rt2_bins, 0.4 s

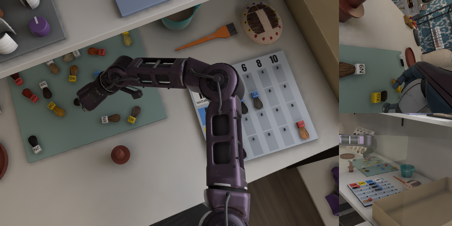R 548 -60 75, 41 12 -90, -27 96 0, 18, tips 13 18 104, 13 61 105, 6 37 62, -8 34 56, -18 33 50. Base. Camera 177 -104 1130, 20 -12 -97, -52 -85 0

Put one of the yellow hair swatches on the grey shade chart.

0 161 190 123 131 118 145 197 128 128 128 128 128 128 128 128 128 128 128 128 128 128 128 128 128 128
